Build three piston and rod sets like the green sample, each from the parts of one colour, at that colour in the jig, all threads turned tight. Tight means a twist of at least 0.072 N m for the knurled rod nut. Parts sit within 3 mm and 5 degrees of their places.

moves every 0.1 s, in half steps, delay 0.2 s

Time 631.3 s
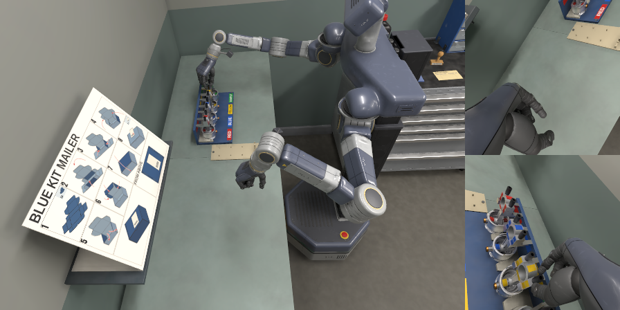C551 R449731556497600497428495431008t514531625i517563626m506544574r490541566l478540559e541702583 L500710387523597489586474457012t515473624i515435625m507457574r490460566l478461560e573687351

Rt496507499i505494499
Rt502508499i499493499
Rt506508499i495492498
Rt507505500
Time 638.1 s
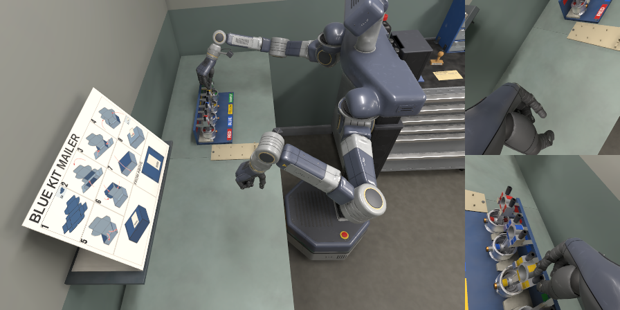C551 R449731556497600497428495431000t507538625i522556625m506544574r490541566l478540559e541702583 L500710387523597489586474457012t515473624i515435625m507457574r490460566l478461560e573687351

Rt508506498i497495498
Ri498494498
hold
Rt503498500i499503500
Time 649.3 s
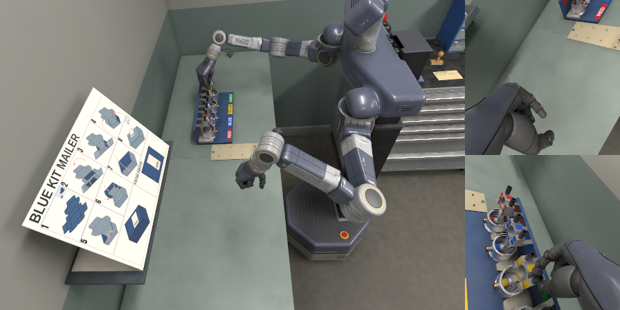C551 R449731556497600497428495431000t505540625i525555625m506544574r490541566l478540559e541702583 L500710387523597489586474457012t515473624i515435625m507457574r490460566l478461560e573687351

Rt507503499
Rt508504499i497497498
Rt508504498i496496498
Rt509504498i496496498
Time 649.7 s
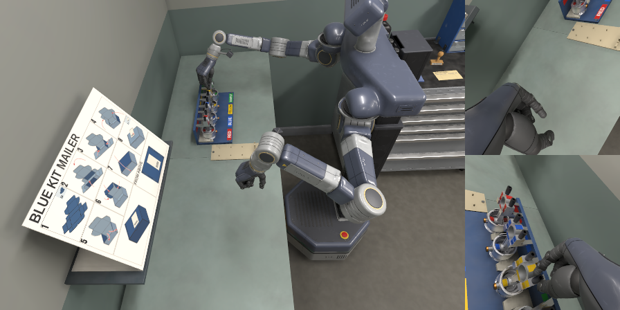C551 R449731556496600497428495431000t506539625i523556626m506544574r490541566l478540559e541702583 L500710387523597489586474457012t515473624i515435625m507457574r490460566l478461560e573687351

Rt508505498i496495498
Rt507506498
Rt506507498
Rt504500500i499502500
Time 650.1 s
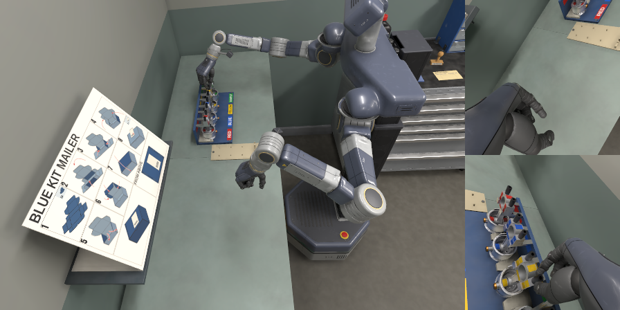C551 R449731556497600497428495431001t512535625i517558626m506544574r490541566l478540559e541702583 L500710387523597489586474457012t515473624i515435625m507457574r490460566l478461560e573687351

Rt503497500i499505500
Rt502496500i499505500
Rt497497500i502503500
Rt491500500i507500500
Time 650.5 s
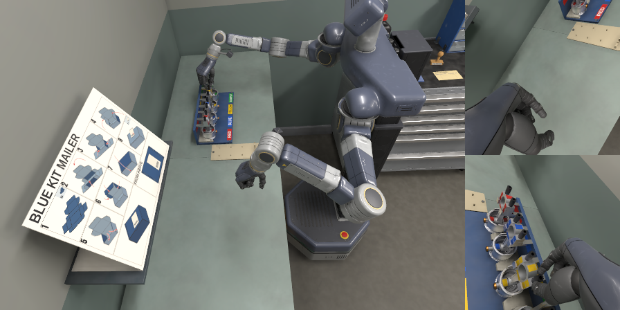C551 R449731556497600497428495431004t516534625i516561626m506544574r490541566l478540559e541702583 L500710387523597489586474457012t515473624i515435625m507457574r490460566l478461560e573687351

Rt488504500i511496500
Rt490506500i510495500
Rt496507499i504494499
Rt502508499i498493499
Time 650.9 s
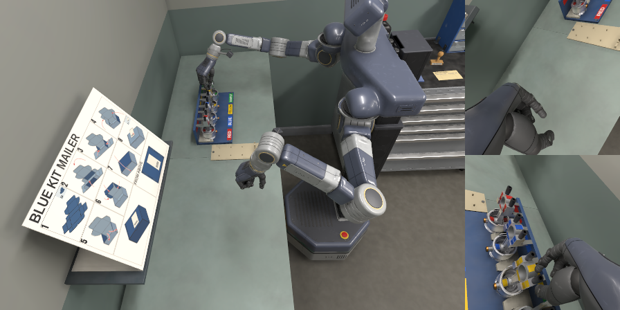C551 R449731556497600497428495431005t506533625i525561626m506544574r490541566l478540559e541702583 L500710387523597489586474457012t515473624i515435625m507457574r490460566l478461560e573687351

Rt506508499i495492498
Rt507505500i496494499
Ri497496499
Rt507503500
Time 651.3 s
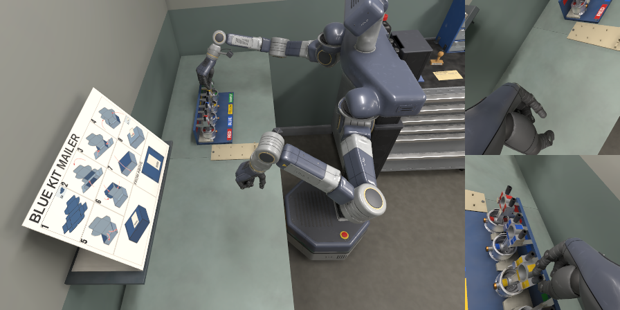C551 R449731556497600497428495431000t505540624i525555625m506544574r490541566l478540559e541702583 L500710387523597489586474457012t515473624i515435625m507457574r490460566l478461560e573687351

Rt507504499i497497498
Rt508504498i497497498
Rt509504498i496496498
Rt509505498i496495498
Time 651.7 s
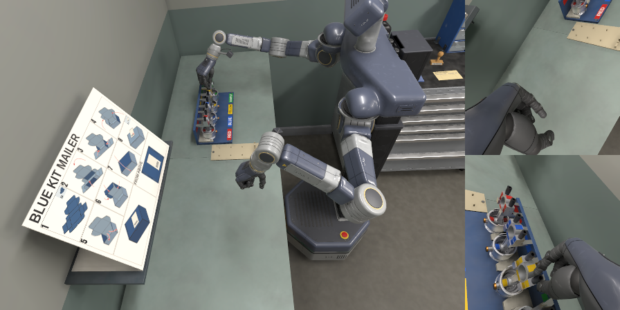C551 R449731556496600497428495431000t507538625i522556626m506544574r490541566l478540559e541702583 L500710387523597489586474457012t515473624i515435625m507457574r490460566l478461560e573687351

Rt508506498i496495498
Rt507507498
Rt504500500i499501500
Rt503497500i499503500
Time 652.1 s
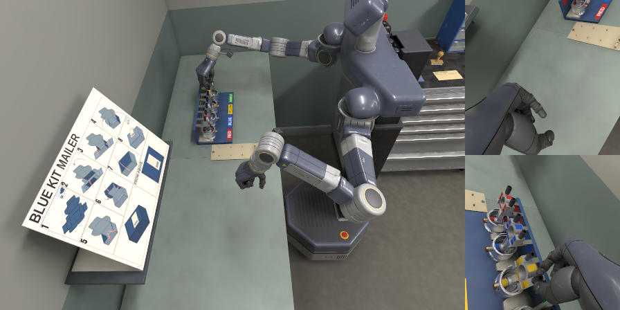C551 R449731556497600497428495431001t513535625i516559625m506544574r490541566l478540559e541702583 L500710387523597489586474457012t515473624i515435625m507457574r490460566l478461560e573687351

Rt502496500i499505500
Rt499497500i501504500
Rt494499500i506502500
Rt489502500i510498500
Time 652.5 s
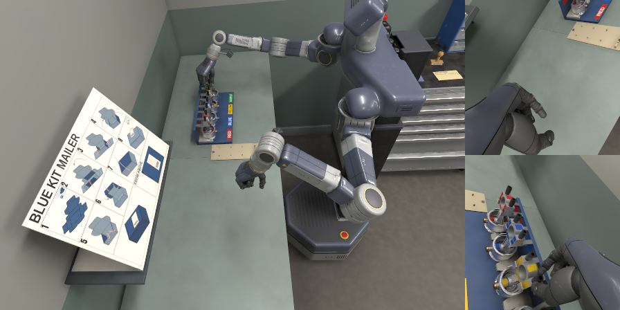C551 R449731556497600497428495431006t516532625i515562625m506544574r490541566l478540559e541702583 L500710387523597489586474457012t515473624i515435625m507457574r490460566l478461560e573687351

Rt488505500i510495500
Rt493506500i506494500
Rt500507499i501493499
Rt505508499i497492498
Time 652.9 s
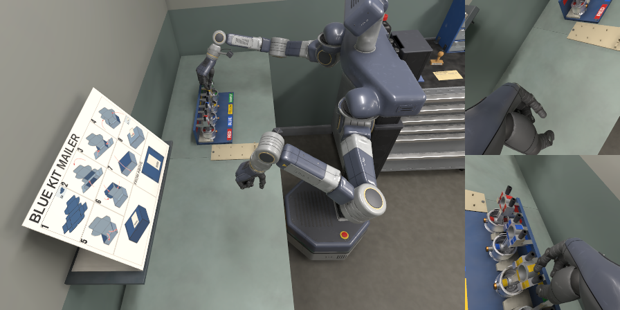C551 R449731556497600497428495431003t504534625i526560626m506544574r490541566l478540559e541702583 L500710387523597489586474457012t515473624i515435625m507457574r490460566l478461560e573687351

Rt507508499i496492498
Rt506504500i496496499
hold
Rt507503499i497497499
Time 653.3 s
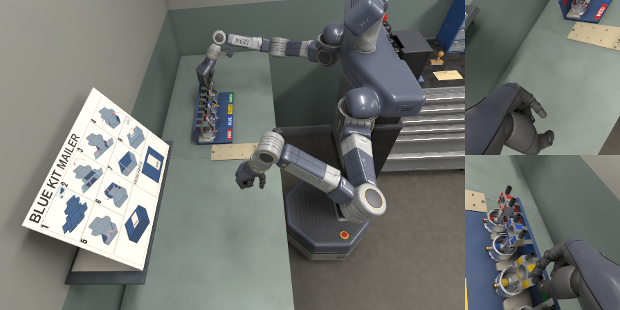C551 R449731556497600497428495431000t506539625i525554625m506544574r490541566l478540559e541702583 L500710387523597489586474457012t515473624i515435625m507457574r490460566l478461560e573687351

Ri497497499
Rt508504498i496497498
Rt509505498i496496498
Rt509506498i496495498
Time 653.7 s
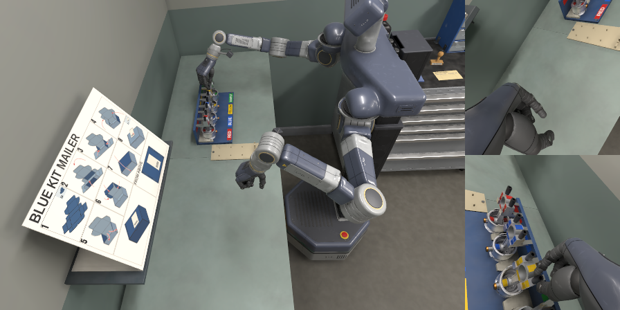C551 R449731556496600497428495431000t507538625i522556626m506544574r490541566l478540559e541702583 L500710387523597489586474457012t515473624i515435625m507457574r490460566l478461560e573687351

hold
Rt506507498
Rt503499500i499502500
Rt502496500i499505500
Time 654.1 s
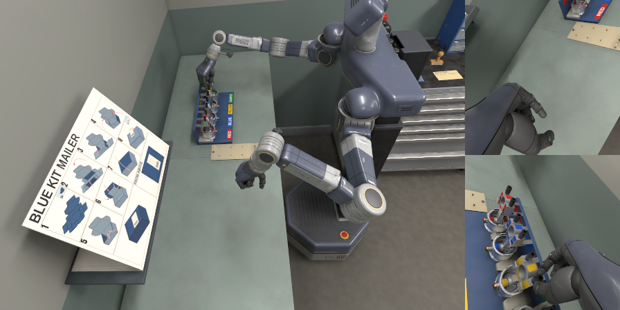C551 R449731556497600497428495431001t514535625i516559626m506544574r490541566l478540559e541702583 L500710387523597489586474457012t515473624i515435625m507457574r490460566l478461560e573687351

Rt501496500
Rt496497500i503503500
Rt491501500i509499500
Rt488504500i511496500
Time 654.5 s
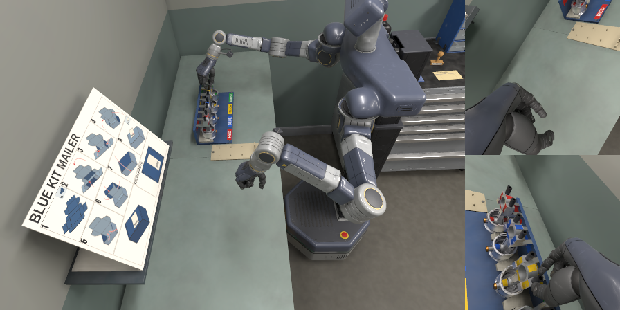C551 R449731556497600497428495431007t516532625i515563626m506544574r490541566l478540559e541702583 L500710387523597489586474457012t515473624i515435625m507457574r490460566l478461560e573687351

Rt491507500i509494500
Rt497507499i503494499
Rt503508499i498493498
Rt506508499i495492498
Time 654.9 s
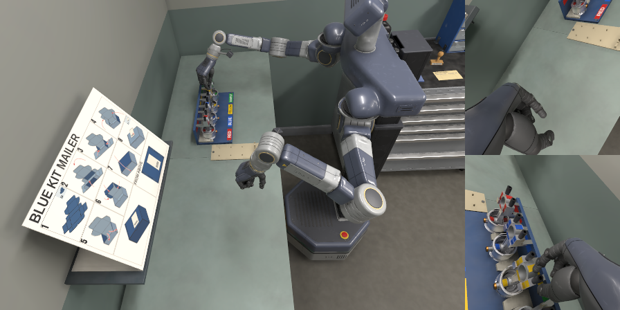C551 R449731556497600497428495431003t504534625i526560626m506544574r490541566l478540559e541702583 L500710387523597489586474457012t515473624i515435625m507457574r490460566l478461560e573687351

Rt507504500i496495499
hold
Ri498497499
Rt507504499i497497499
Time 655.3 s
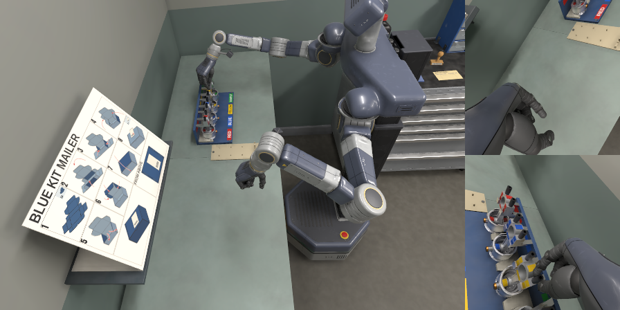C551 R449731556496600497428495431000t506539625i524555625m506544574r490541566l478540559e541702583 L500710387523597489586474457012t515473624i515435625m507457574r490460566l478461560e573687351

R503500500t508504498i496497498
Rt509504498i496496498
Rt509505498i496496498
Rt509506498i497495498
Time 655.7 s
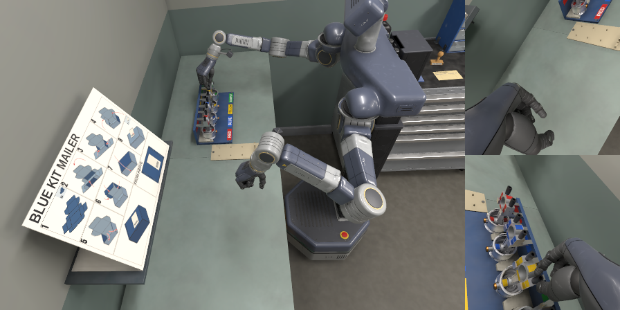C551 R449731556497600497428495431000t508537625i521557626m506544574r490541566l478540559e541702583 L500710387523597489586474457012t515473624i515435625m507457574r490460566l478461560e573687351

hold
Rt504500500i499501500
Rt503497500i499504500
Rt502496500i499505500
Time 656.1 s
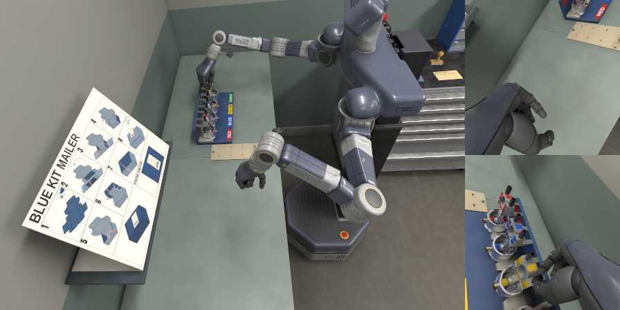C551 R449731556496600497428495431002t514535625i516559625m506544574r490541566l478540559e541702583 L500710387523597489586474457012t515473624i515435625m507457574r490460566l478461560e573687351

Rt498497500i501503500
Rt492499500i506501500
Rt488503500i510497500
Rt489506500i511495500
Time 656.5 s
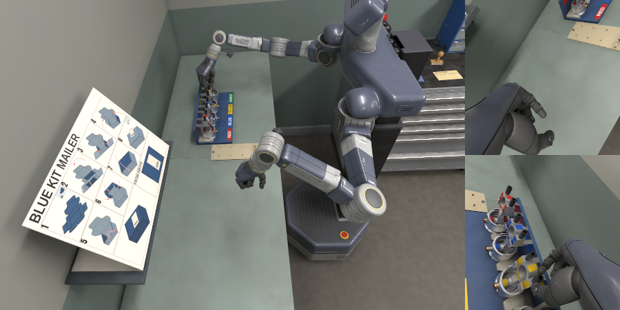C551 R449731556497600497428495431007t515531625i516563626m506544574r490541566l478540559e541702583 L500710387523597489586474457012t515473624i515435625m507457574r490460566l478461560e573687351

Rt495507500i506494500
Rt501507499i500493499
Rt506508499i496492498
Rt506507499i495492498
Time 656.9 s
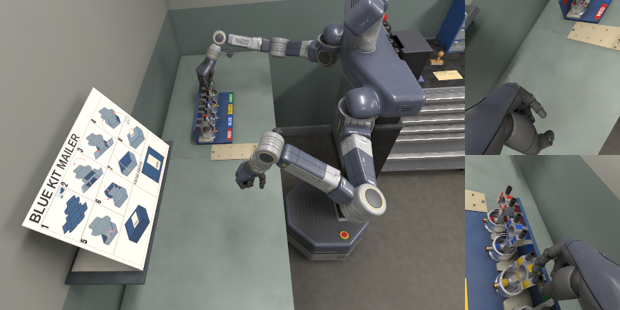C551 R449731556497600497428495431000t503537625i528558626m506544574r490541566l478540559e541702583 L500710387523597489586474457012t515473624i515435625m507457574r490460566l478461560e573687351

Rt506504500i496496499
Rt506503500i497497499
Rt507503499i497497498
Rt508504499i497497498
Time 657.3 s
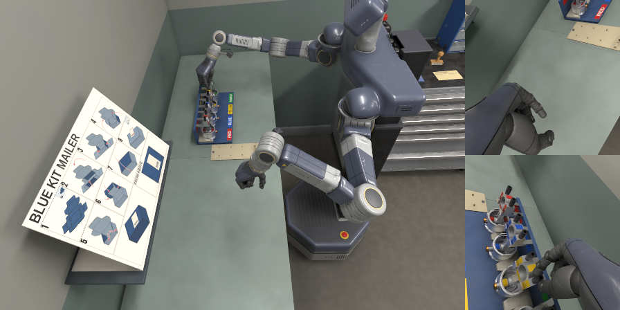C551 R449731556497600497428495431000t506540625i524555625m506544574r490541566l478540559e541702583 L500710387523597489586474457012t515473624i515435625m507457574r490460566l478461560e573687351

Rt508504498i496497498
Rt509505498i496496498
Rt509505498i496495498
hold
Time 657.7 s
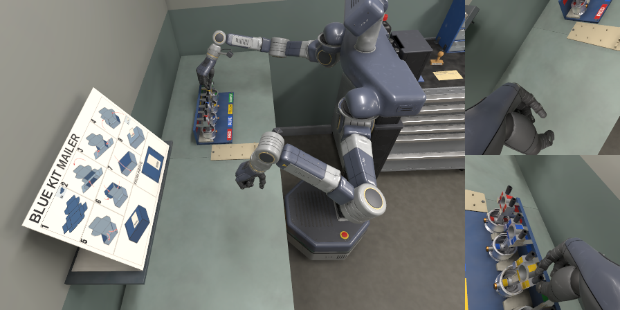C551 R449731556497600497428495431000t509537625i520558625m506544574r490541566l478540559e541702583 L500710387523597489586474457012t515473624i515435625m507457574r490460566l478461560e573687351

Rt507507498
Rt505498500i499503500
Rt504495500i499506500
Rt502496500i500505500
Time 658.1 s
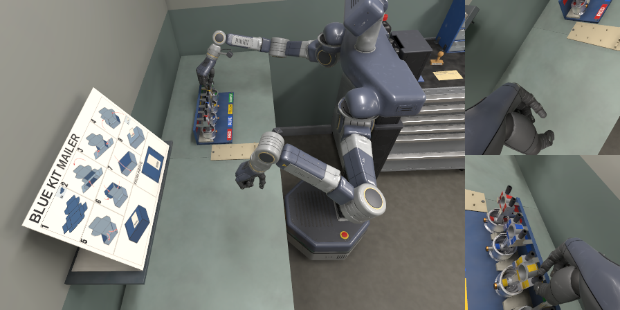C551 R449731556497600497428495431001t512535624i516558625m506544574r490541566l478540559e541702583 L500710387523597489586474457012t515473624i515435625m507457574r490460566l478461560e573687351

Rt495498500i504503500
Rt490502500i509499500
Rt488505500i511495500
Rt492507500i508494500
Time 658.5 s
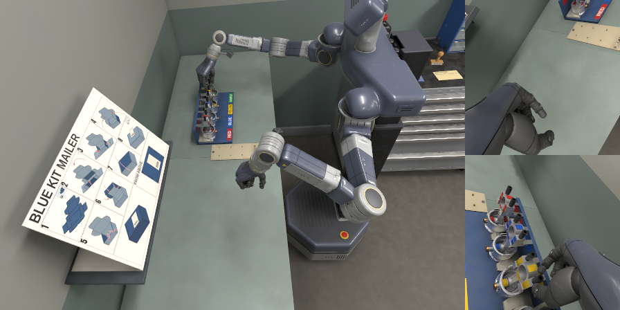C551 R449731556496600497428495431008t512531625i518563625m506544574r490541566l478540559e541702583 L500710387523597489586474457012t515473624i515435625m507457574r490460566l478461560e573687351

Rt499507500i502493500
Rt505508499i497492499
Rt507508499i495492498
Rt507504500i497495499
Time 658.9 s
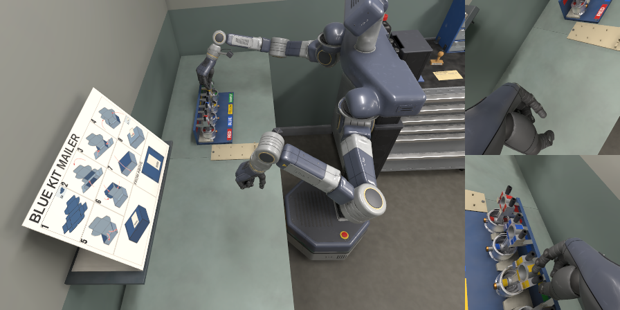C551 R449731556497600497428495431000t504538625i527557625m506544574r490541566l478540559e541702583 L500710387523597489586474457012t515473624i515435625m507457574r490460566l478461560e573687351

Ri497497499
hold
Rt507504499i496497498
Rt508504498i496497498
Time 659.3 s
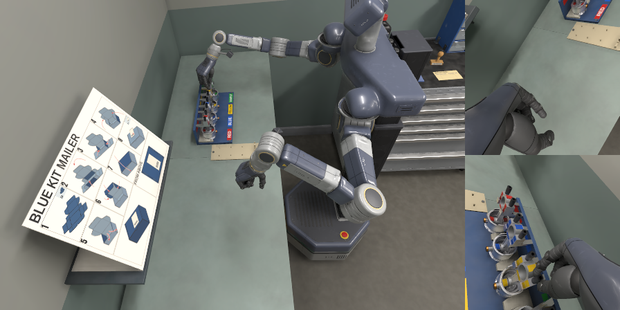C551 R449731556496600497428495431000t506539625i524555626m506544574r490541566l478540559e541702583 L500710387523597489586474457012t515473624i515435625m507457574r490460566l478461560e573687351

Rt510504498i496497498
Rt510504498i496496498
Rt510505499
Rt509506499
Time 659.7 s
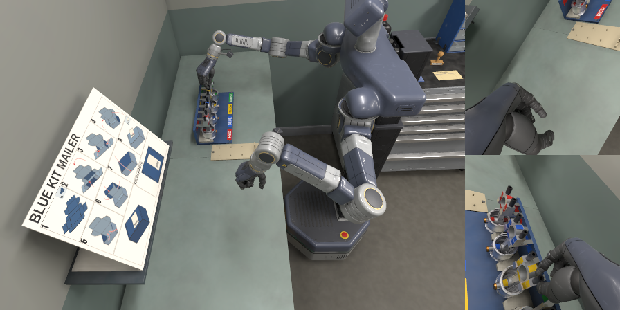C551 R449731556497600497428495431000t508537624i519557625m506544574r490541566l478540559e541702583 L500710387523597489586474457012t515473624i515435625m507457574r490460566l478461560e573687351

Rt507498500i499502500
Rt506495500i499505500
Rt505494500i499505500
Rt498497500i502503500
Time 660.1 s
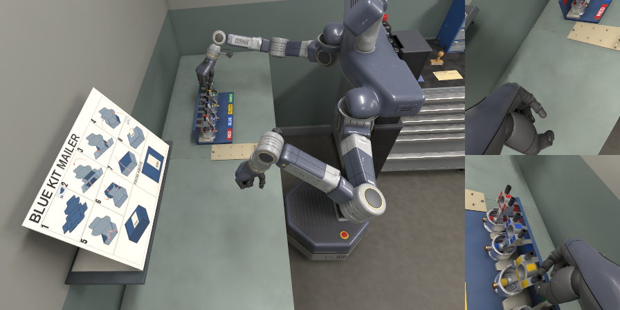C551 R449731557496600497428495431002t513535624i516559625m506544574r490541566l478540559e541702583 L500710387524597489586474457012t515473624i515435625m507457574r490460566l478461560e573687351

Rt492500500i508500500
Rt488504500i511497500
Rt490506500i510495500
Rt496507500i504494500
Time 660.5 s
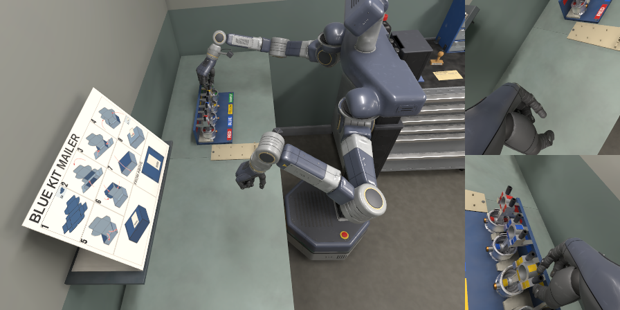C551 R449731556497600497428495431007t510531624i521563625m506544574r490541566l478540559e541702583 L500710387523597489586474457012t515473624i515435625m507457574r490460566l478461560e573687351

Rt502508500i498493499
Rt506508499i495492498
Rt507505500i496494499
Ri497496499
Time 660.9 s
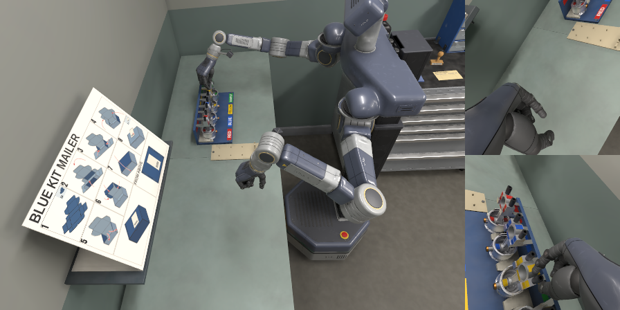C551 R449731556497600497428495431000t505539625i526555625m506544574r490541566l478540559e541702583 L500710387523597489586474457012t515473624i515435625m507457574r490460566l478461560e573687351

Rt507503500i498497499
Rt507504499i497497499
Rt508504498i497497498
Rt509504498i496497498
Rt510504498i496496498
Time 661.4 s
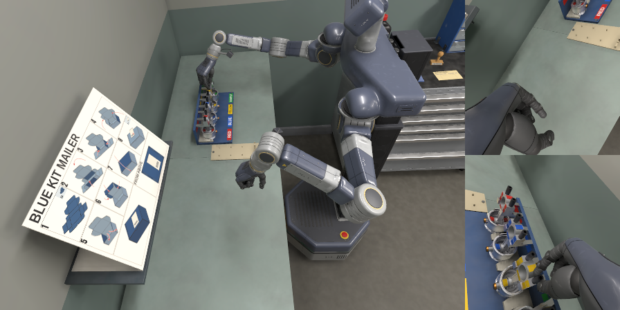C551 R449731556496600497428495431000t507538625i523556626m506544574r490541566l478540559e541702583 L500710387523597489586474457012t515473624i515435625m507457574r490460566l478461560e573687351

Rt510505499i496496499
hold
Rt507506499
Rt506502500i500498499
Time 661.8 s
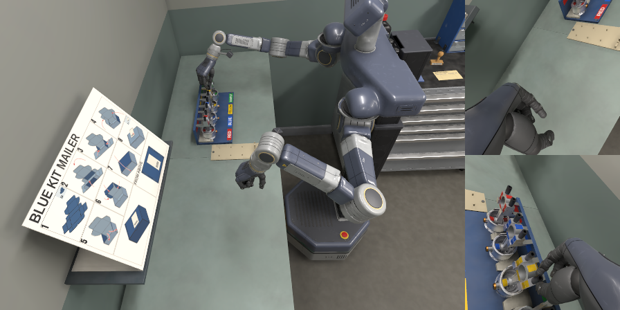C551 R449731556496600497428495431000t509537624i517558626m506544574r490541566l478540559e541702583 L500710387524597489586474457012t515473624i515435625m507457574r490460566l478461560e573687351

Rt506496500i500503499
Rt506494501i499506500
Rt504495500
hold
